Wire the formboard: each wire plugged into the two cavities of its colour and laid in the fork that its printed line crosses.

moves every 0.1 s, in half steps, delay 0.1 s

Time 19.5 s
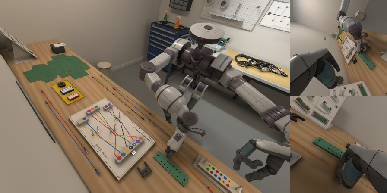C541 R565691340498600498428497430000t524550634i528565636m509554580e520622455 L602610289452580463573512433010t522463653i524421654m509446593e704621363

R497466501m500502499
R495442504499500502500i505479485m500501499
R488418514496500503500
R478404524495500504500
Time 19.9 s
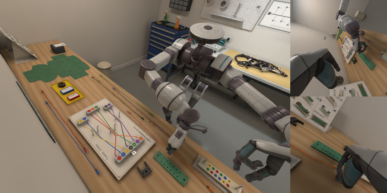C541 R564680341496600496429495430000t524550634i528565636m509556579e518616457 L602610288452580463573512433010t522463653i524421654m509446593e704621363

R465396536492500507500
R456390544490498510500
R450384548489498512500
R448382551489498512500
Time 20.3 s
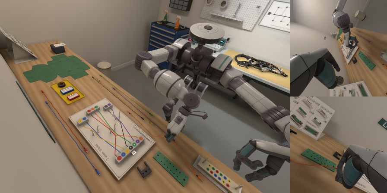C541 R555658349490599489430485430000t524550634i528565636m509556579e508602466 L601610289452579463573512433010t522463653i524421654m509446593e704621363

R449382552490498510500
R449384552490498510500
R448384551489498512500e460448567
R448384551489498512500e464450567
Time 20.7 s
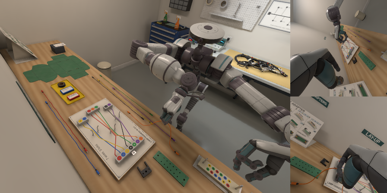C541 R544633360482596480433473431000t524550634i528565636m509556579e499590480 L602610289452579463573512433010t522463653i524421654m509446593e704621363

R447386553490498510500e467450571
R445388557490498510500e468448578
R438398565490500510500
R430408572493500510500
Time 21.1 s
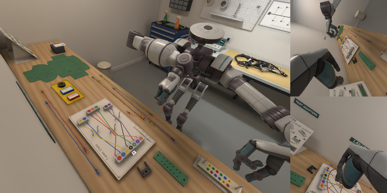C541 R533610371475593472436462433000t524550634i528565636m509556579e492580496 L602610289452579463573512433010t522463653i524421654m509446593e704621363

R422422578494500506500
R414434585495500504500
R409452590
R407462593
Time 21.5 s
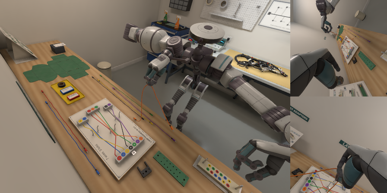C541 R515596389471591469438458434000t524550634i528565636m509556579e484577519 L601610289452579463573512433010t522463653i524421654m509446593e704621363

R414472590
R423478581
R435482567e485512587
R447486553e492506570
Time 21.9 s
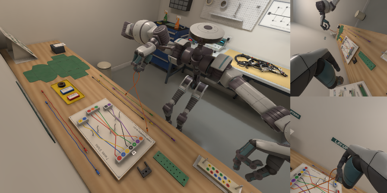C541 R499591406471591469438458434000t524550634i528565636m509556579e479581541 L601610289452579463573512433010t522463653i524421654m509446593e704621363

R462490537
R476492524
R486496513502500501500
hold
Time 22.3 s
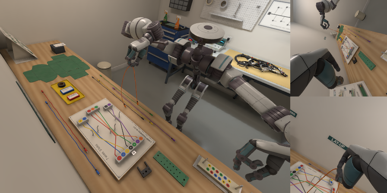C541 R493589412471591469438458434000t524550634i528565636m509556579e478582548 L601610289452580463573512433010t522463653i524421654m509446593e704621363

hold
hold
hold
hold
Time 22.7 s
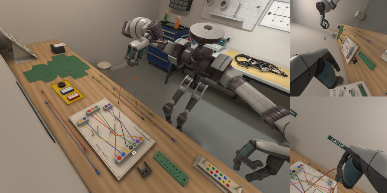C541 R493589412471591469438458434000t524550634i528565636m509556579e478581548 L602610289452580463573512433010t522463653i524421654m509446593e704621363

hold
hold
R500490500 L488502510
R500478500 L475504521
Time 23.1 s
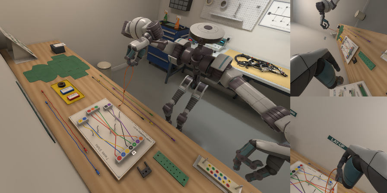C541 R493589412471591469438458434000t524550634i528565636m509556579e478581548 L601610289452580463573512433010t522463653i524421654m509446593e704622363

R500454500498498499500 L457506534
R499434502 L444508545
R493410501500500500500 L423512563
R485398499e518452487 L405514576e484512496
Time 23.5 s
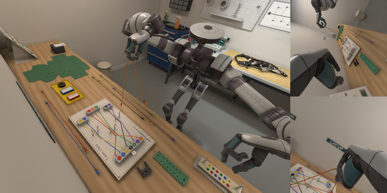C541 R492576412472591469438458434000t524550634i528565636m509556579e480577547 L589612298453580462573512433010t522463653i524421654m509446593e702624362

R471396496 L394514584e474508493
R455404494 L392514588e464512492
R438422492 L388514590e457510491
R423440491 L388516587e451506490
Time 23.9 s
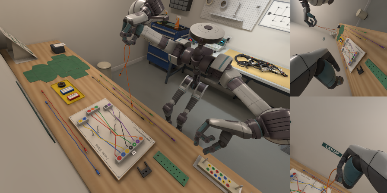C541 R484556411472591469438458433000t524550634i528565636m509556579e483568545 L567615316453580462573512433010t522463653i524421654m509446593e695626361

R411462489 L388518587
R406474489 L389514588
R405492488 L389516588
R405498488 L390514587e422504493
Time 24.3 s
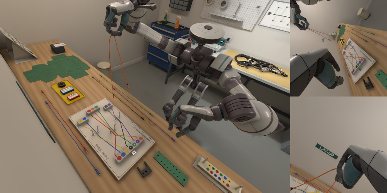C541 R465550408472591469438458433000t524550634i528565636m509556579e483569542 L544618334453580462573512433010t522463653i524421654m509446593e682628359

R405502488 L389514588e423502495
R406502489 L391514589e420500498
R410502490 L391516589e413502501
R417500490 L390516587e407500505
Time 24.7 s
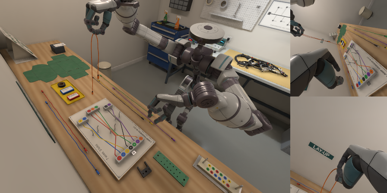C541 R446550406472591469438458433000t524550634i528565636m509556579e482571539 L521621353453580462573512433010t522463653i524421654m509446593e664628358

R430502490 L390516587e402498509
R446502491 L390514587e402498514
R462500495 L391514589e399498519
R476498498 L391516589e396498524
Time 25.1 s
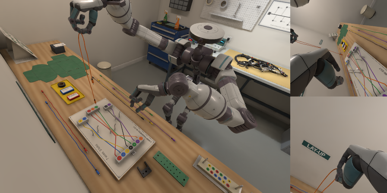C541 R434550404472591469438458434000t524550634i528565636m509556579e482572536 L498624371453580463573512433010t522463653i524421654m509446593e643627361

R488498501 L389514588e394494529
L390514587e393494536
R500500500 L390514587e394494541
L390516587e396492547
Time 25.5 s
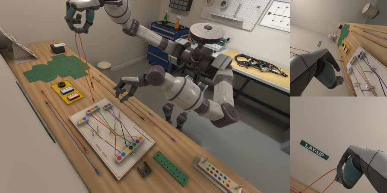C541 R432550404471590469438457434000t524550634i528565636m509556579e482572536 L476627389453580463573512433010t522463653i524421654m509446593e621625368

L390516587
L394514584
L402512577
L415510566
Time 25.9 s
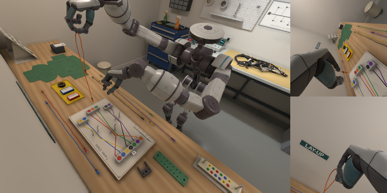C541 R432550404471590469438457434000t524550634i528565636m509556579e482573535 L454630407453580463573512433010t522463653i524421654m509446593e600624380

L434508551e442488544
L451508537
L464504524
L473504517
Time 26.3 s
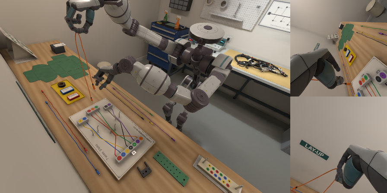C541 R432550404471590469438457434000t524550634i528565636m509556579e482572536 L442632416453580463573512433010t522463653i524421654m509446593e589622389

L484502509
hold
hold
hold
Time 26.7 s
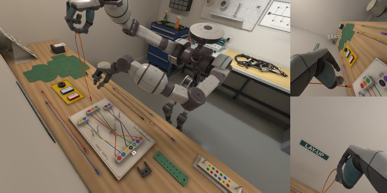C541 R432550404471590469438457434000t524550634i528565636m509556579e482573536 L440632417452580463573512433010t522463653i524421654m509446593e587622390

hold
hold
hold
hold
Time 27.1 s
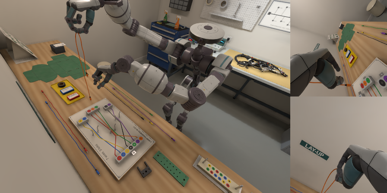C541 R432550404471590469438457434000t524550634i528565636m509556579e482573536 L440632417452579463573512433010t522463653i524421654m509446593e587622390

hold
hold
hold
hold
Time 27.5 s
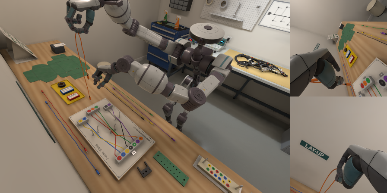C541 R432550404471590469438457434000t524550634i528565636m509556579e482573536 L440632417452579463573512433010t522463653i524421654m509446593e588622390

hold
hold
hold
hold
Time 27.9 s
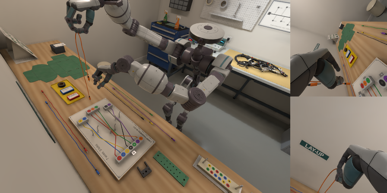C541 R432550404471590469438457434000t524550634i528565636m509556579e482573536 L440632417452579463573512433010t522463653i524421654m509446593e588622390

hold
hold
hold
hold
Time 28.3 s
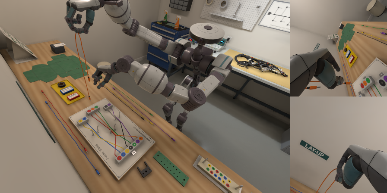C541 R432550404471590469438457434000t524550634i528565636m509556579e482573536 L440632417452579463573512433010t522463653i524421654m509446593e588622390

hold
hold
hold
L494512494
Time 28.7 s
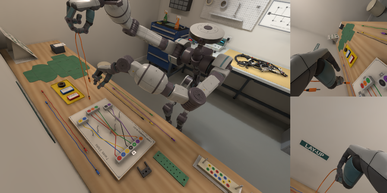C541 R432550404471590469438457434000t524550634i528565636m509556579e482573536 L440632417452579463573512433010t522463653i524421654m509446593e588622390

L487528486
L473552470
L464566458
L460560456
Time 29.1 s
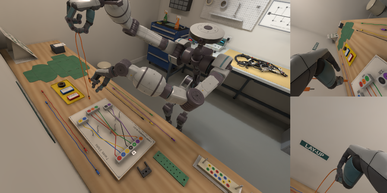C541 R432550404471590469438457434000t524550634i528565636m509556579e482573536 L436642412452580463573512433010t522463653i524421654m509446593e585627393

L466538462
L475516475
L486504484
L492496489
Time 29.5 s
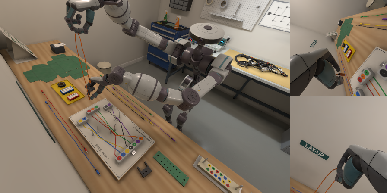C541 R432550404471590469438457434000t524550634i528565636m509556579e482573536 L430647406452580463573512433010t522463653i524421654m509446593e582629397

L493498492t500498500
L494500494t500495500i500503500
hold
L498500499t500496500
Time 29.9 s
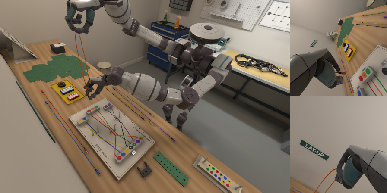C541 R432550404471590469438457434000t524550634i528565636m509556579e482573536 L429647405452580463573512433005t522459653i524423654m509446593e581628397

Lt499496500i500503500
hold
L501500498t499496500i500503500
L499500497t500496500i500503500
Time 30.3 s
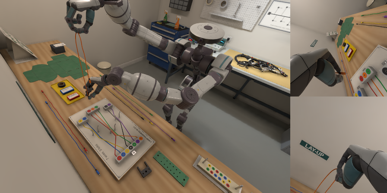C541 R432550404471590469438457434000t524550634i528565636m509556579e482573536 L429647405452580463573512433000t521455653i524426654m508446593e581628397

Lt500496500i500503500
Lt500496500i500503500
Lt500496500i500503500
Lt500497499
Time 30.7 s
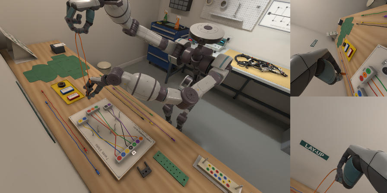C541 R432550404471590469438457434000t524550634i528565636m509556579e482573536 L429647404452580463573512433000t521452654i524428655m508446593e581628398

Lt501491497i501509497m500500497
Lt502485495i503515495m500501496
Lt502484495i503516495
Lm500500496
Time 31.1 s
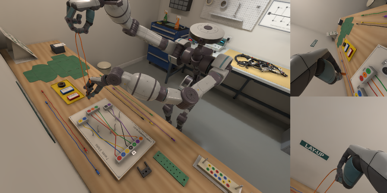C541 R432550404471590469438457434000t524550634i528565636m509556579e482573536 L429647404452580463573512433000t521450653i525430655m508446589e581628398

Lm500500496
Lm500500496
Lt502484494m500500496
R500502500 L502502501
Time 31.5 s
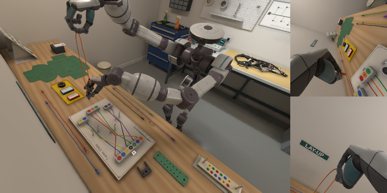C541 R432550404471590469438457434000t524550634i528565636m509556579e482573536 L429647404452580463573512433000t521450653i525430655m509446584e581628398

R502516501 L504512505501500503500m500500496e512508490
R502534501 L510526507503500504500e517518484
R503558504 L513544509504500505500m500499497
R503578504 L514558512503500506500
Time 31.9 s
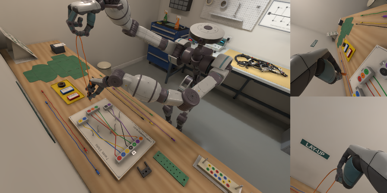C541 R433556405471590469438457434000t524550634i528565636m509556579e481576538 L430651406450579464573515433000t521450653i525430655m509446580e584632395

R504586505 L510566507503500506500
R503582504 L504562505
R505562503 L502546501
R504540502 L502530501
